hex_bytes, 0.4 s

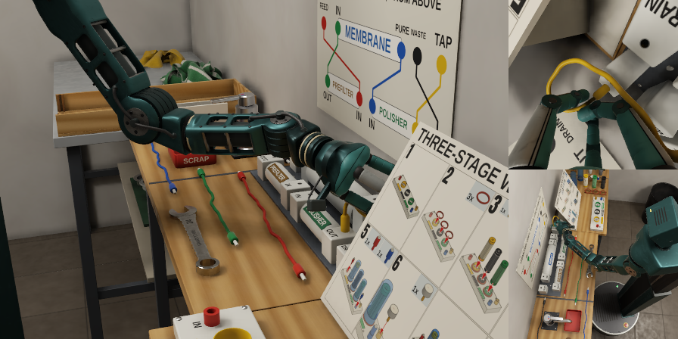R 227 428 976, 82 50 -29, 5 43 90, 15, tips 0 -16 153, -13 -8 127, -14 8 153. Base. Camera 538, -1 34 94, 100 3 0

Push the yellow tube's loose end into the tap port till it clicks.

7D98414EF800800800E6B800800800800800800800800800800800800
